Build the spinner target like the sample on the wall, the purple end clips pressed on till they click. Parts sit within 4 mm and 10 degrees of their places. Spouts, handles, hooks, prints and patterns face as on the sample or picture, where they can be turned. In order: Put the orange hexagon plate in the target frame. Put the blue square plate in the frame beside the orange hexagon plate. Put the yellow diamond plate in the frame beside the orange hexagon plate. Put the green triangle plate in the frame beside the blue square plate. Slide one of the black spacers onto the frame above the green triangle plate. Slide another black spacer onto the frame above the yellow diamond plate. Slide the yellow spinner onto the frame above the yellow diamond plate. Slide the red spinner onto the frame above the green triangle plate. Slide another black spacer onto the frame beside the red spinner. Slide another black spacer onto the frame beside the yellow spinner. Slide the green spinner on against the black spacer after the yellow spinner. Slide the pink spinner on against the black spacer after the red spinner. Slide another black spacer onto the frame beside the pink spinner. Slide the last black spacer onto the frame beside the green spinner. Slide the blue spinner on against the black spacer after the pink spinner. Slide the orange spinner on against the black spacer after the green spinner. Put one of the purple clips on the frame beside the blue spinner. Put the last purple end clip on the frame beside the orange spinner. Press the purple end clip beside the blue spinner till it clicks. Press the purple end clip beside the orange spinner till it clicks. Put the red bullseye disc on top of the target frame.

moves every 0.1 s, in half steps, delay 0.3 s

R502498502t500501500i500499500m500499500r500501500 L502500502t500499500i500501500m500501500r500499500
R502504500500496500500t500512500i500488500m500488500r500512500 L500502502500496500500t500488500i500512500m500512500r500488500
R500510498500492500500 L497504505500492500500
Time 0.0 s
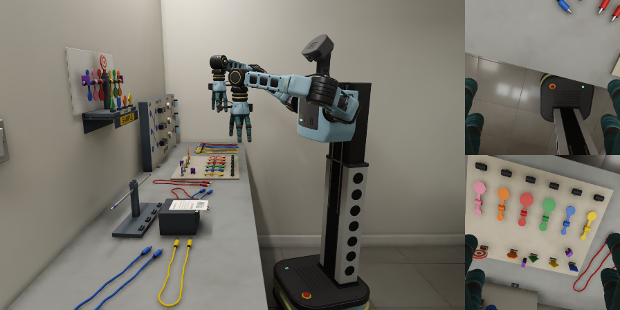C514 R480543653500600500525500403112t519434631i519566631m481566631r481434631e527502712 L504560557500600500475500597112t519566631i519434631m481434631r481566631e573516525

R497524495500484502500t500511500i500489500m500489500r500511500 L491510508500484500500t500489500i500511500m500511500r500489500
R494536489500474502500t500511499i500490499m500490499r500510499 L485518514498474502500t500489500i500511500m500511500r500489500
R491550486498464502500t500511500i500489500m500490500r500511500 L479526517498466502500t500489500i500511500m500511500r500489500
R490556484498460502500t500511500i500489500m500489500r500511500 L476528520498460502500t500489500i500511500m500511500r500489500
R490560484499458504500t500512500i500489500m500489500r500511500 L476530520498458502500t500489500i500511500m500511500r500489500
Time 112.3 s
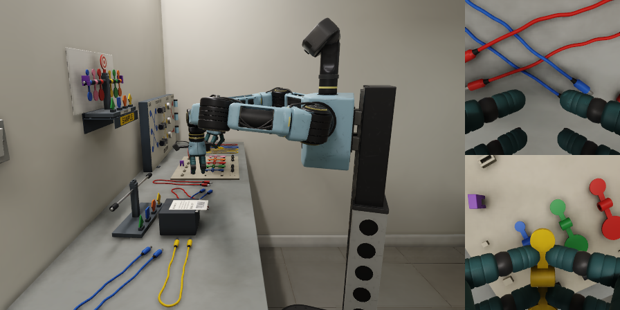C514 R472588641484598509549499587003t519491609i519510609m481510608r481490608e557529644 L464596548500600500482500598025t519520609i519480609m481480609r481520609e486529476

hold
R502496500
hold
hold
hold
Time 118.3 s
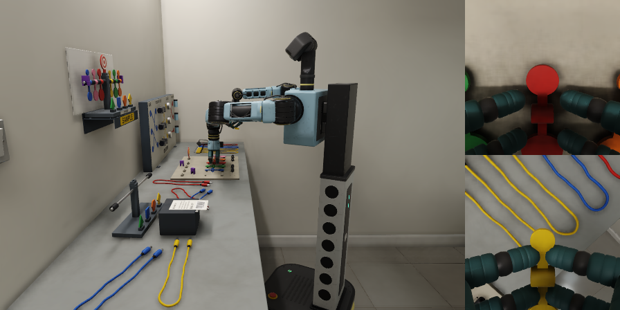C514 R495584748485598514570500572003t519491609i519510609m481510608r481490608e580527733 L472620666500600500500500600025t519520609i519480609m481480609r481520609e484542593

hold
Lt500495500i500505500m500505500r500495500
hold
Lt500495500r500495500
Lt500495500i500505500m500505500r500495500
Lt500495500i500505500r500495500
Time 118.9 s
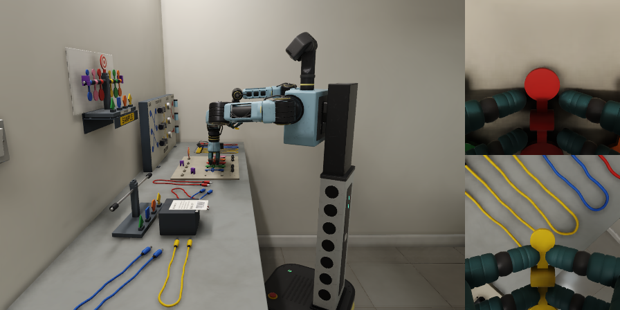C514 R495584748485598514570500572003t519491609i519510609m481510608r481490608e580527733 L472620666500600501500499600019t519517609i519482609m481482609r481518609e484542593

Lt500499500i500500501m500504500r500495500
Lt500501500i500499500m500505500r500495500
Lr500495500
Lm500505500r500495500
Lm500505500r500495500
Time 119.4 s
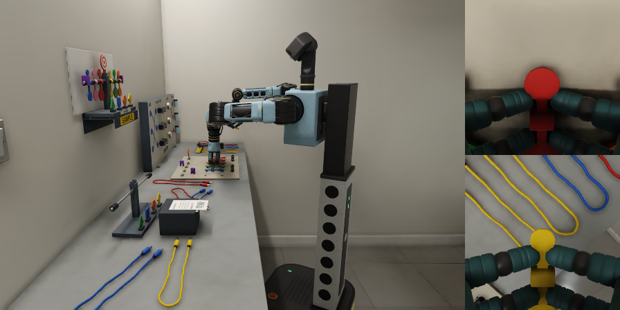C514 R495584748485598514570500572003t519491609i519510609m481510608r481490608e580527733 L472620666500600501500499600013t519514609i519485609m481487609r481513609e484542593

Lm500505500r500495500
Lm500501499r500499499
Lt500498498i500503498m500503497r500497497
Lt500496498i500506497m500505496r500494496
Lt500495497i500507496m500507495r500493495
Lt500496498m500506496
Lr500494496
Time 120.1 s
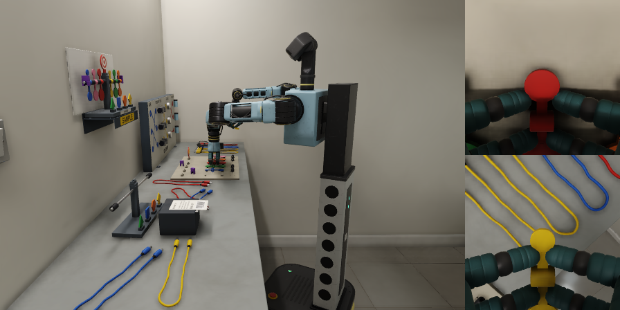C514 R495584748485598514570500572003t519491609i519510609m481510608r481490608e580527733 L472620666500600500500500600012t519514608i519485608m481489608r481510609e484542593

Lm500506497r500494497
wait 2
L502496498
L501490496
L498474492t500498499i500504498m500505497r500495497
L492458483i500503498m500504497r500496497
L479450461500502502500
L464450436501504504500
L449454413501508506500i500504498m500505497r500495497
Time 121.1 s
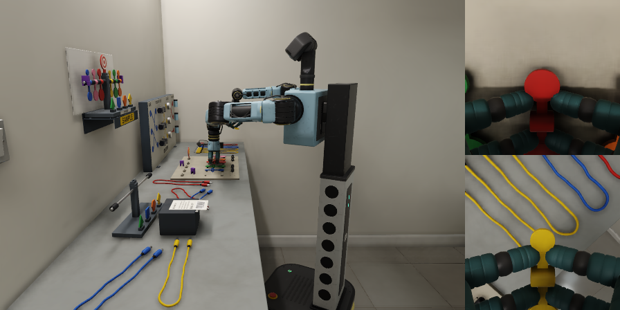C514 R495584748485598514570500572003t519491609i519510609m481510608r481490608e580527733 L471617665500600500500500600012t519513608i519486608m481489609r481510609e483541591

L439458399501508506500t500497498i500505497m500506496r500494496
L433462390499510506500
L433464388499508506500
L432464386499510506500e500476406
L433464388500508508500
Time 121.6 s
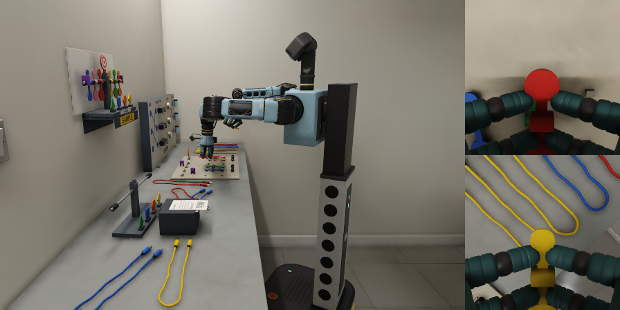C514 R495584748485598514570500572003t519491609i519510609m481510608r481490608e580527733 L460607647495600502505498600012t519513608i519486608m481489609r481510609e479534573

L433464388500508508500
L433464388500508508500
L433464388499510506500
L433464388499510506500
L433464390500508508500
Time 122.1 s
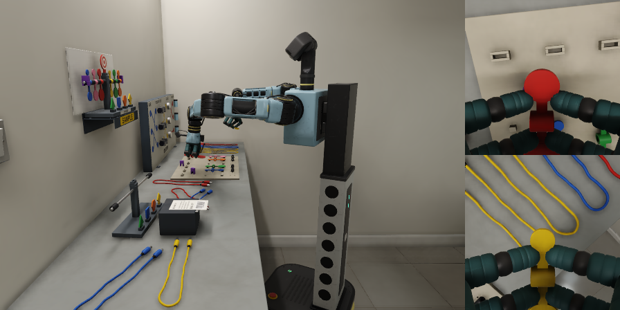C514 R495584748485598514570500572003t519491609i519510609m481510608r481490608e580527733 L445599622490599503512498599012t519513608i519486608m481489609r481510609e480530551

L433464390500508508500
L433462390500508508500
L435464389500508508500
L436466393500508508500
L440468400500508508500
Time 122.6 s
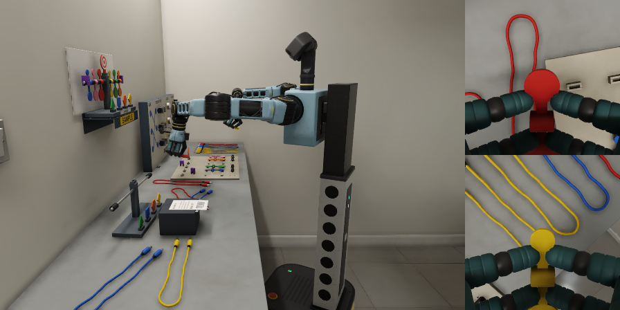C514 R495584748485598514570500572003t519491609i519510609m481510608r481490608e580527733 L430591598485599505520499598012t519513608i519486608m481489609r481510609e486531535

L452472420499506506500e513492483
L467480444499504504500
L485488470
L496494489
hold
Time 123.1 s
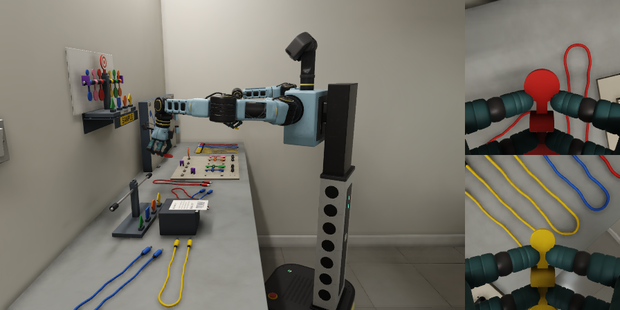C514 R495584747485598515570500572003t519491609i519510609m481510608r481490608e580527733 L417585577480598506525499597012t519513608i519486608m481489609r481510609e490530528

hold
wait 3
Ri500493495m500496498 L505496503
hold
hold
hold
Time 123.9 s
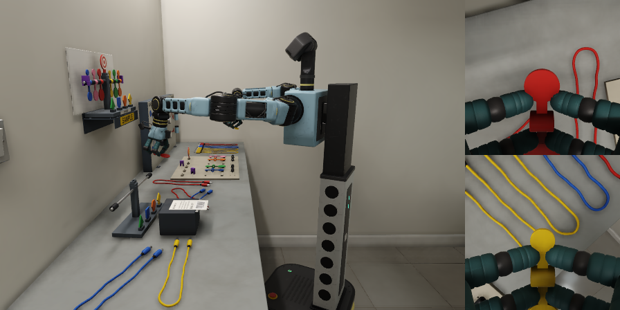C514 R495584747485598515570500572003t519491609i519510609m481510608r481490608e580527733 L417585576480598506525500597012t519513608i519486608m481489609r481510609e491530528

B500501501
B498507507
B493518519
B488531532
B484542543
B481550552
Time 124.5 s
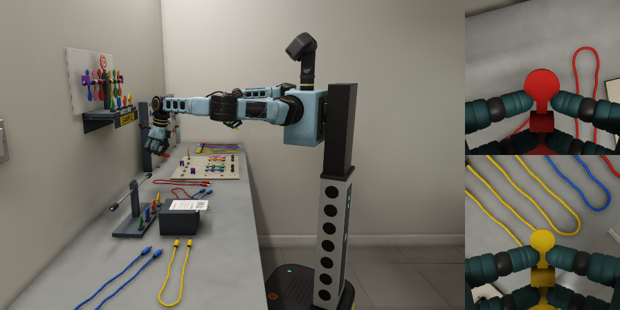C514 R492585745484598514569501573003t519491609i519510609m481510609r481490608e576527729 L417584573480598505524500597012t519513608i519486608m481489609r481510609e492530522

B479554557
B479555558
B479553555
B481548550
B485539542
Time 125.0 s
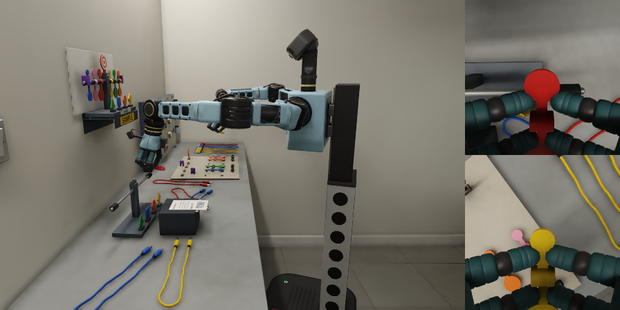C514 R467584697482598511554500584003t519491609i519510609m481510609r481491608e551527696 L424585514479598502506500600012t519513608i519486608m481489609r481510609e508530476

B490529531
B494516517
Lt500498499i500505498m500507495r500493495 B498507507
Rm500495497r500504498 B500510510
B501522521
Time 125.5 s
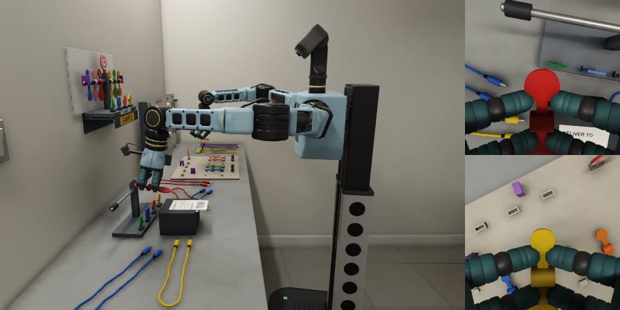C514 R452583653481598509541500591003t519491609i519510609m481510609r481490608e537528669 L438585465479598499490499600012t519513608i519486608m481489609r481510609e524530446

B500535533
B500545543
B499553550
B499557553
B499557554
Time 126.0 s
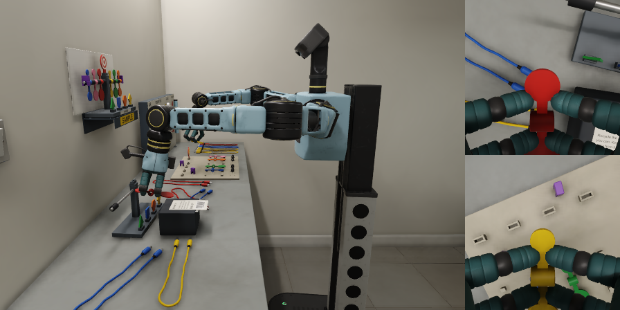C514 R443584633480598506534501594003t519491609i519510609m481510609r481490609e525527650 L444584445480598496482500598012t519514608i519486609m481490609r481510609e533530427

B499554552
B499548547
B500541539
B500531529
B500518518
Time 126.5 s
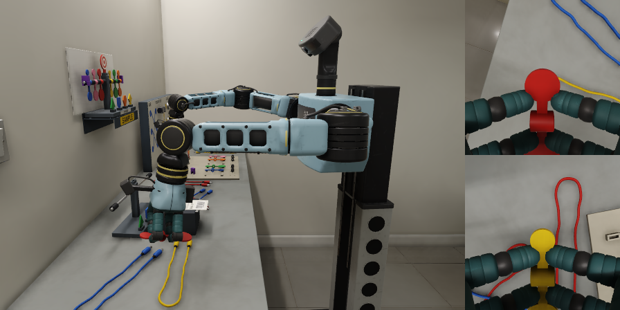C514 R429584571479598503514500599003t519491609i519510609m481510609r481490609e506527606 L467585387480598493463499593012t519514608i519486609m481490609r481510609e557530389

hold
hold
Rr500505497
hold
hold
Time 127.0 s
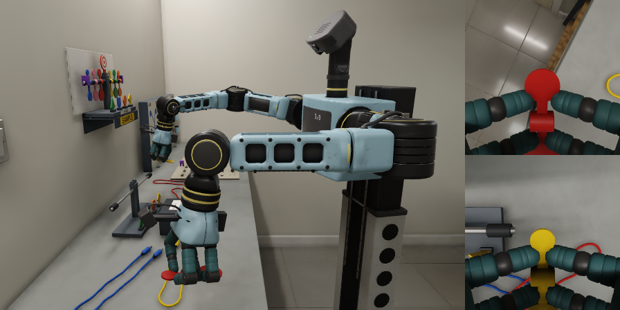C514 R427584548479598502507500600003t519491609i519510609m481510609r481490609e501528592 L479585367481598491456499590012t519514608i519486609m481490609r481510609e566530379

hold
hold
hold
R497510505
R491522504
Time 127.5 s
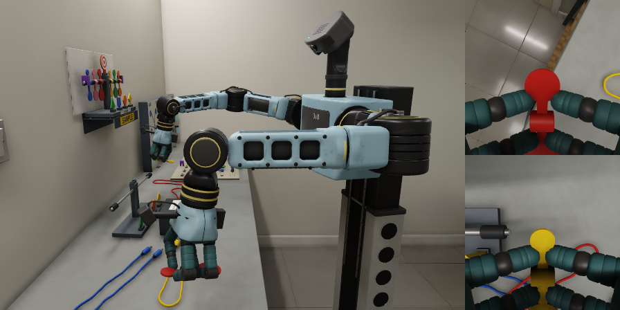C514 R427584548479598501507500600003t519491609i519510609m481510609r481490609e501527592 L478585367481598491456500590012t519514608i519486609m481490609r481510609e566530379

R480542500
R473556498
R471556488
R477546480
R487526476
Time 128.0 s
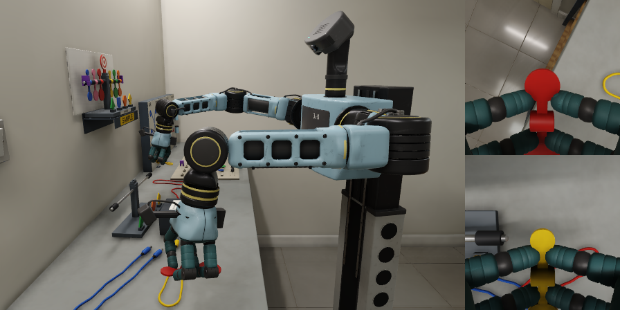C514 R424589548479598501507500600003t519491609i519510609m481510609r481490609e499530589 L478584368481598491457500590012t519514608i519486609m481490609r481510609e565530379

R495510478
hold
R501500496t500503498i500494496m500495496r500505496
R502500500
hold
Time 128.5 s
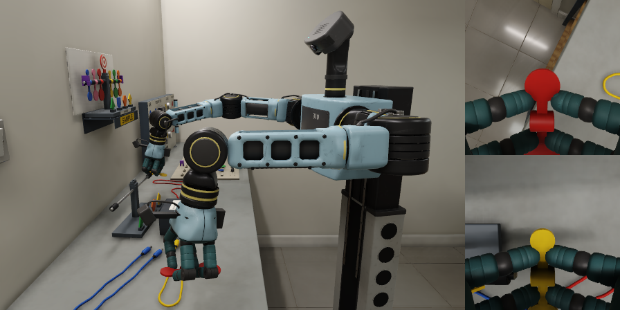C514 R420597544479598501507500600003t519491609i519510609m481510609r481490609e497533583 L478585367481598491457500590012t519514608i519486609m481490609r481510609e566530379

hold
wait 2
R503498503502500500500
R501498506
hold
L502498502
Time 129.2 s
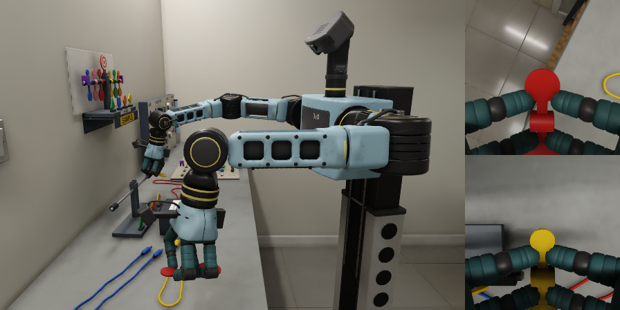C514 R420597543479598501507500600003t519491609i519510609m481510608r481490608e497533583 L478584367481598491457500590012t519514608i519486609m481490609r481510609e566530379

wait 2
R504498499 Li500505496m500506496r500494496
R503498497498502500500
R502498491
R503498487
R502498483
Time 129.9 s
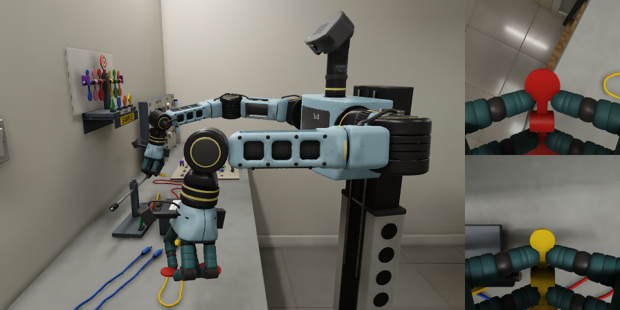C514 R420597544479598502507499600003t519491609i519510609m481510608r481490608e496533583 L478585367481598491457500590011t519514608i519486608m481490609r481510609e566530379

R502498481
R501498475
R500498471
R501498475
R502498479
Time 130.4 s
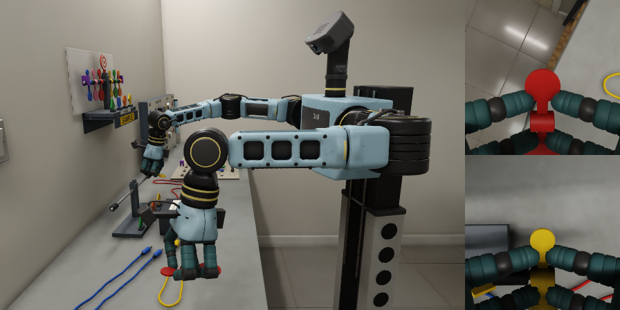C514 R420597540479598502508500600003t519491609i519510609m481510608r481490608e496533580 L478585367481598491457500590011t519514608i519486608m481490609r481510609e566530379

hold
R503498495500500500500
hold
R502498502
hold
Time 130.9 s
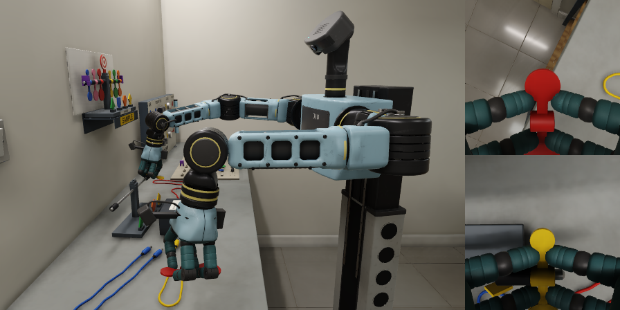C514 R419596535479598502508500600003t519491609i519510609m481510608r481490608e495534577 L478585367481598491457500590011t519514608i519486608m481490609r481510609e566530379

hold
Ri500494497m500495497
Rt500499504i500500505m500501505r500499505
Rt500482519i500518520m500519520r500481520
Rt500461523i500542523m500542524r500458524
Rt500451516i500548517m500548517r500452517
Rt500461504i500541505m500541505r500459505
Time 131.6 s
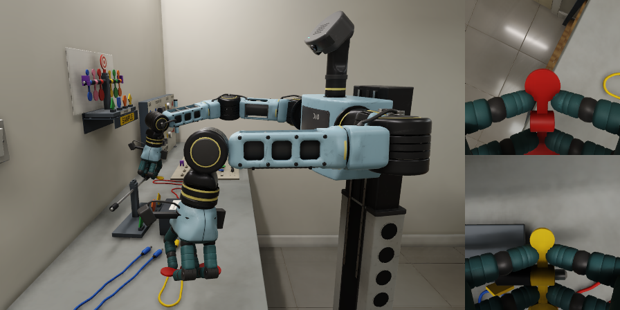C514 R419596535479598502508500600010t519486616i519513615m481513615r481487615e495534576 L478584367481598491457500590011t519514608i519486608m481490609r481510609e566530379

hold
Rm500511498 Li500504498
hold
Rt500499500
hold
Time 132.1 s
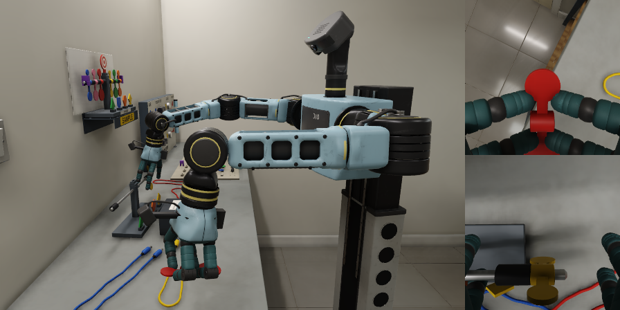C514 R419596535479598502508500600112t519435631i519564632m481565632r481436631e495534576 L478585367481598491457500590011t519514608i519486608m481490609r481510609e566530379

Ri500501500
hold
hold
R502484502t500512500i500488500m500488500r500512500 L500496492
R502466502 L500496480
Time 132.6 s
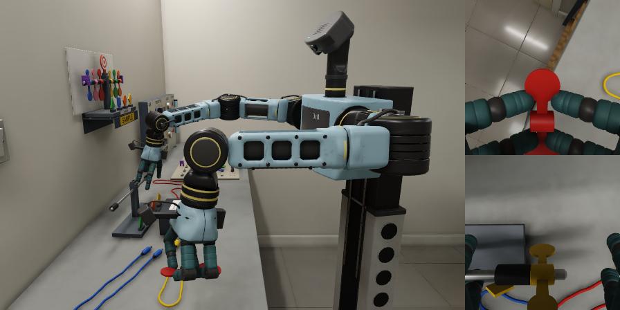C514 R419596535479598502508500600112t519434631i519566631m481566631r481434631e495534576 L478585367481598491457500590012t519514608i519486608m481490609r481510609e566530379

R505438503500502500500t500511500i500489500m500489500r500511500 L498496464
R509422502500504498500t500511499i500490499m500490499r500511499 L498494451
R516428501500512498500t500511500i500490500m500489500r500511500 L496494454
R526452498497520495500t500512500i500490500m500489500r500511500 L498496464
R537484500496530493500t500512500i500489500m500489500r500512500 L500496480
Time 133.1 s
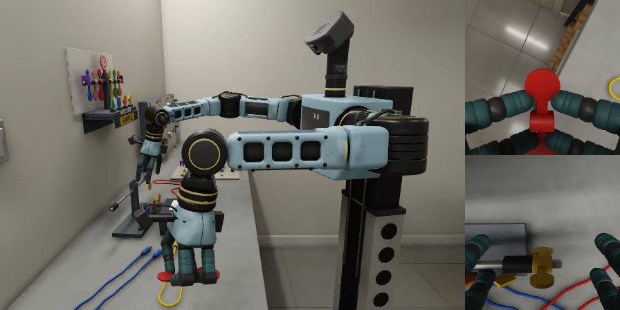C514 R419587535479598502509500600088t519448631i519553632m481552631r481448631e495530577 L478584362481598491457500590012t519514608i519486608m481490609r481510609e564530379

R543510501494536491500t500512500i500489500m500489500r500512500
R547526500494542489500t500512500i500489500m500489500r500512500
R551530499494542489500t500512500i500489500m500489500r500512500 L503496503498500500500
R551530499496542489500t500512500i500488500m500488500r500512500 L502498502
R551530497496542489500t500511500i500488500m500488500r500512500
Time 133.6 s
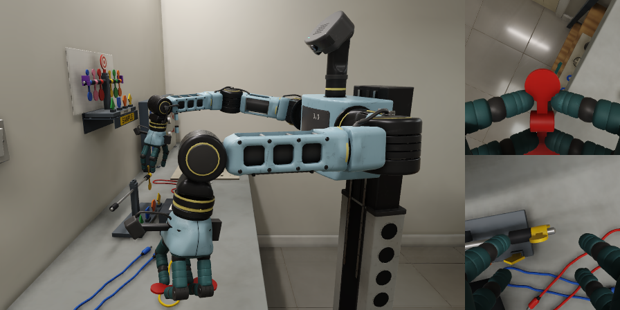C514 R427584535485599503531502595054t519467631i519537632m481536631r481465631e496528580 L477584356481598491457500590012t519514608i519486608m481490609r481510609e562530380

R551530497494544489500t500505500i500487500m500488500r500507500e505504515
R551530497494542489500t500504500i500494500m500494500r500506500
R549530500494542489500t500501500i500497500r500502500
R545528501494538489500t500505499i500495498m500495498r500507498
R535522501496530491500t500501500i500497500m500497500r500502500
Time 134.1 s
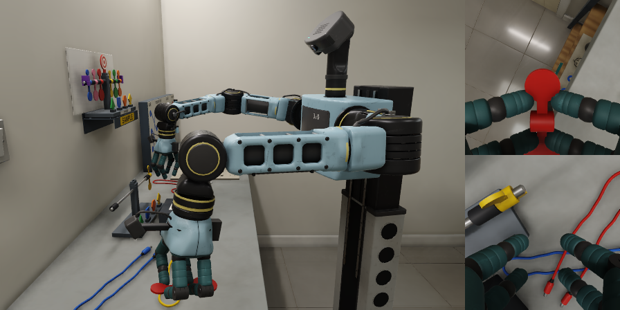C514 R438591534494600502560502580024t519481631i519521632m481521632r481479631e498529585 L477584356481598491457500590012t519514608i519486608m481490609r481510609e563530380

R525514501497520495500i500498500m500498500
R515508501
R509504502500504498500t500499500
hold
R502498502
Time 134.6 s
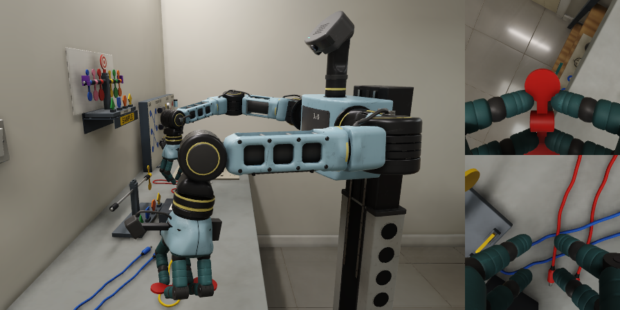C514 R445595534499600500576500565019t519483631i519518631m481518631r481482631e499530588 L477584356481598491457500590012t519514608i519486608m481490609r481510609e562530380

hold
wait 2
B500499497
B500497487
B500495472
B500492458
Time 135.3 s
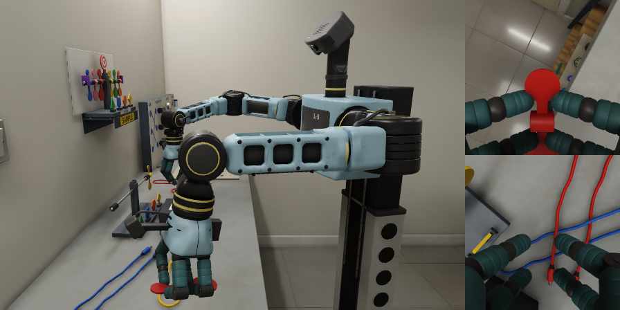C514 R445596534500600500576500565020t519482631i519518631m481518631r481481631e499531588 L477584356481598491457500590012t519514608i519486608m481490609r481510609e562530380

B499490446
B499488437
B499486431
B499485428
B499486427
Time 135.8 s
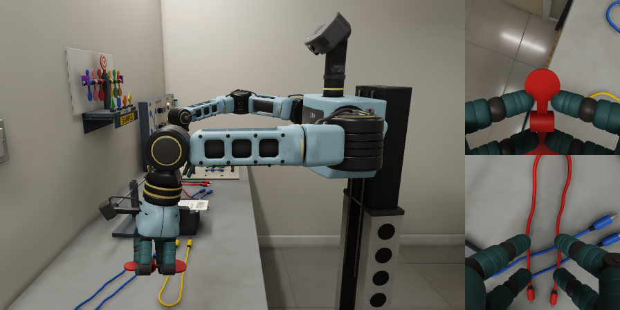C514 R450596558500600500585500553020t519482631i519518631m481518631r481481631e514531607 L456584378480598494470500595012t519514608i519486608m481490609r481510609e541530391

B499487430
B499488437
B500489446
B500492457
L502498500 B500494470
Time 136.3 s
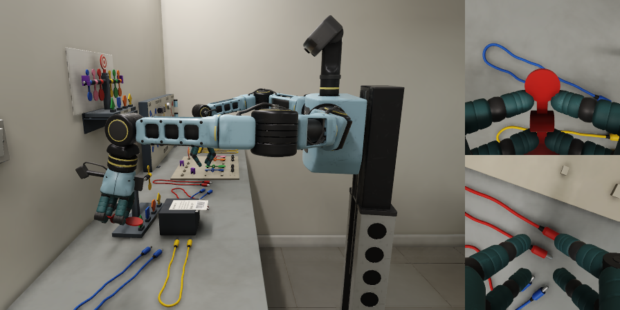C514 R469596600500600500596500529020t519482631i519518631m481518631r481481631e542531631 L427584425479598499496500600012t519514608i519486608m481490609r481510609e513530415

B500497484
hold
hold
hold
hold
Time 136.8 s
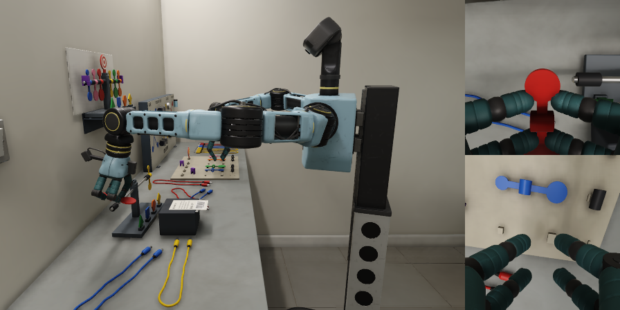C514 R480596618500600500599500517020t519482631i519518631m481518631r481481631e554531637 L418584449479598501508500600012t519514608i519486608m481490609r481510609e503530425

hold
hold
hold
hold
L498508500
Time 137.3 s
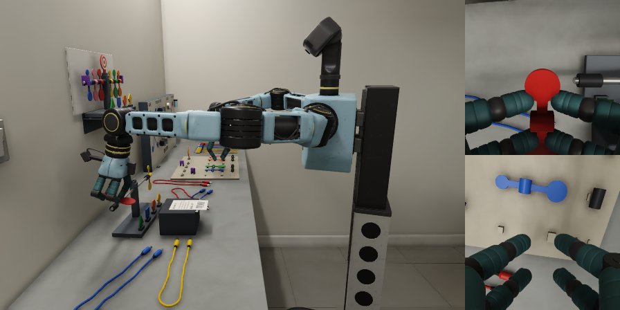C514 R480596617500600500598500517020t519482631i519518631m481518631r481481631e554531637 L418584448479598502508500600012t519514608i519486608m481490609r481510609e503530425

L492522502
L484542503
L477556507
L477554517
L483544526
L494524528
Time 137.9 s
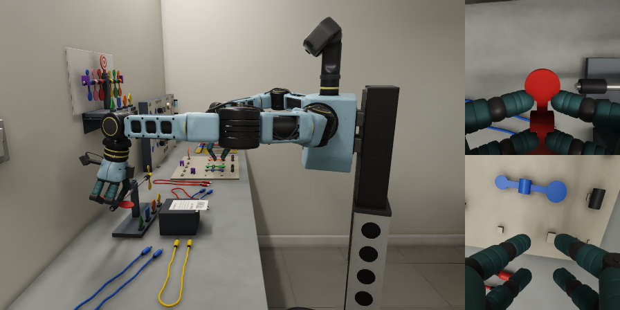C514 R480596617500600500598500517020t519482631i519518631m481518631r481481631e554531637 L416589449479598502508500600012t519514608i519486608m481490609r481510609e501532428

L501510524
Li500504498m500505497r500495496
L504498507t500498499i500502499m500504498r500496497
hold
Li500503498
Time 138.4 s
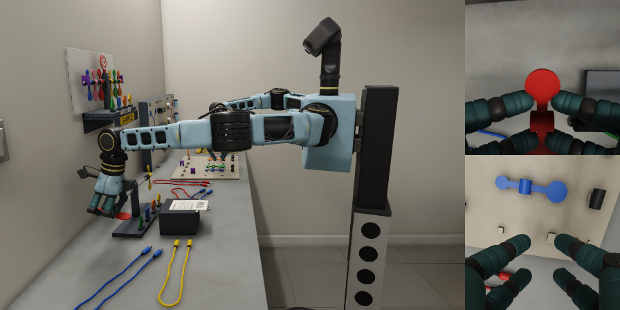C514 R480596617500600500598500517020t519482631i519518631m481518631r481481631e554531637 L413597453479598502508500600012t519514608i519486608m481490609r481510609e498534432

hold
hold
L505496503
L505496505
L504496509
L505498513
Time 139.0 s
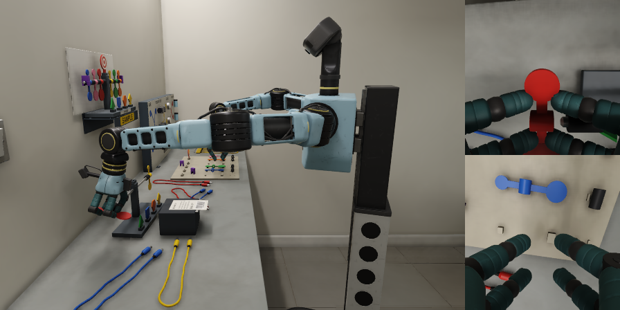C514 R480596617500600500598500517020t519482631i519518631m481518631r481481631e554531637 L413597454479598502508500600012t519514608i519485609m481489609r481510609e498534432

L504498520
L505498522
L506496527502500500500
L506498529
L505498525
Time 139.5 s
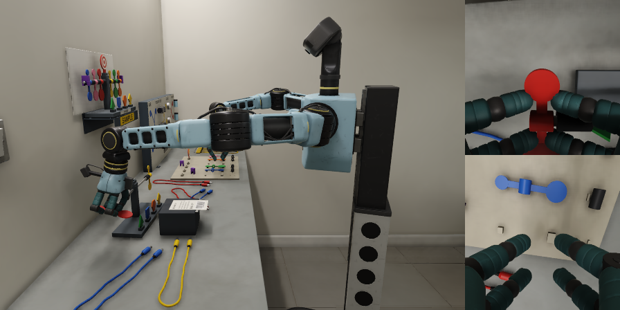C514 R480596617500600500598500517020t519482631i519518631m481518631r481481631e554531637 L413596457479598502508500600012t519514608i519485609m481489609r481510609e497534433

L504498520
hold
hold
hold
L504498501
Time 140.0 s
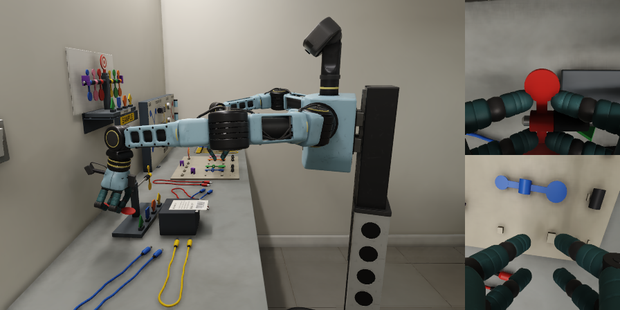C514 R480596617500600500598500517020t519482631i519518631m481518631r481481631e554531637 L413596462479598502508499600012t519514608i519485609m481489609r481510609e497533434

hold
Lt500499500m500505497r500496498
Lt500504507i500498506m500499505r500502506
Lt500519519i500482519m500481519r500519519
Lt500538522i500461523m500458523r500542523
Lt500545515i500457517m500453517r500548517
Lt500531504i500464505m500460505r500541505
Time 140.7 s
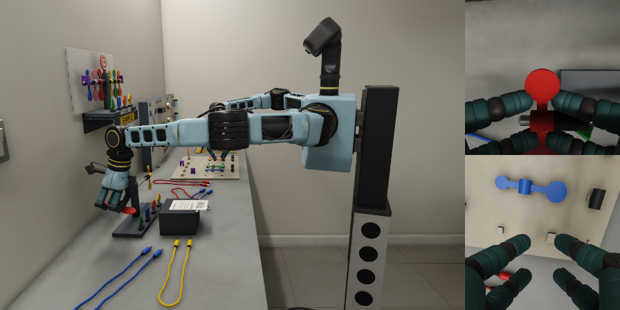C514 R480596617500600500598500517020t519482631i519518631m481518631r481481631e554531637 L413596462479598502508499600016t519516613i519484612m481488612r481511612e497533434

Lt500514499i500480499
Lt500506499
Lr500504499
Li500498500
hold
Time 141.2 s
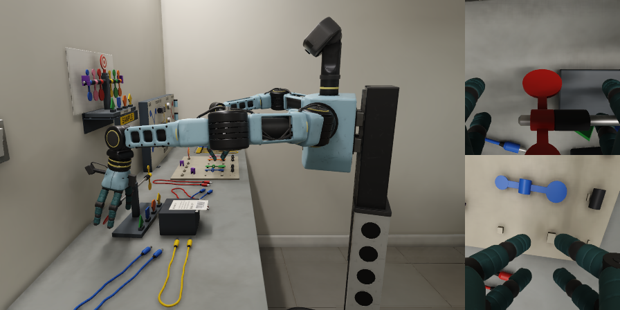C514 R480596617500600500598500517020t519482631i519518631m481518631r481481631e554531637 L413596462479598502508499600110t519563632i519437631m481437632r481564632e497533434

Lt500497500i500504500m500503500r500496500
L502484502t500488500i500512500m500512500r500488500
L502468502i500512500m500512500
L505438503t500490499i500511500m500511500r500489500
L510416508500498500500t500490500i500511500m500511500r500489500
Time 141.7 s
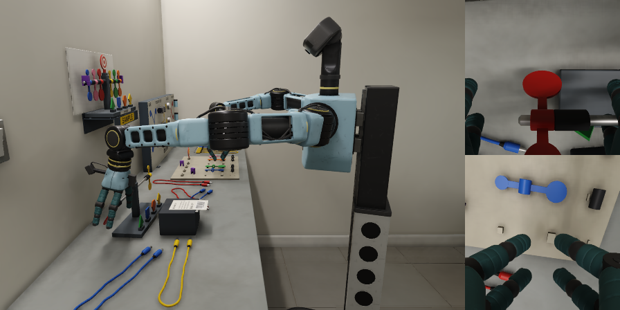C514 R480596617500600500598500517020t519482631i519518631m481518631r481481631e554531637 L413596462479598502508499600112t519564632i519436631m481436631r481564631e497533434

L524412527500492498500t500489500i500511500m500511500r500489500
L542424550500484498500t500489500i500511500m500511500r500489500
L561446575502476498500t500490500i500511500m500511500r500489500e506472499
L575466592503470497500t500489500i500511500m500511500r500489500e502478502
L583480601503468495500t500489500i500511500m500511500r500489500e498482509
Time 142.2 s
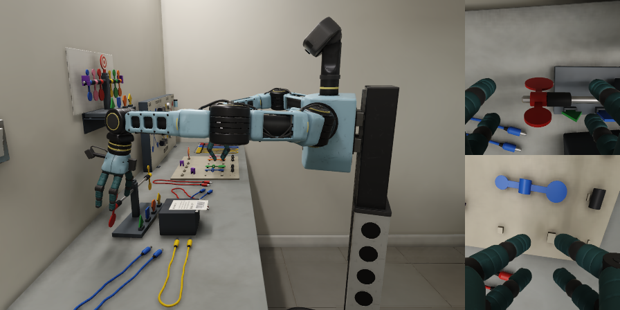C514 R480596617500600500598500517020t519482631i519518631m481518631r481481631e554531637 L416582465479598502505499600076t519545632i519454631m481454632r481547632e498528433

L586490604503468495500t500488500i500512500m500512500r500489500e493484516
L588494606503466495500t500488500i500512500m500512500r500488500
L589500608505466495500t500488500i500512500m500513500r500488500
L589500608505466495500t500494499i500508499m500506499r500489499
L587500608505466495500t500495499i500506499m500507499r500494499
